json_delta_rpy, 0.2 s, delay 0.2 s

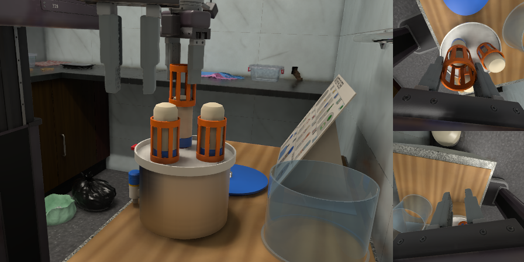R 470 -388 328, 0 -1 -100, -94 -33 0, 26. L 407 -48 296, 0 1 -100, 87 -49 -1, 54. Base. Camera 636 -704 375, -28 92 -27, 95 30 4

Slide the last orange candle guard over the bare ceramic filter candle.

{"left": {"position": {"x": 0.0, "y": 0.3, "z": -18.3}, "grip": 0.53}}
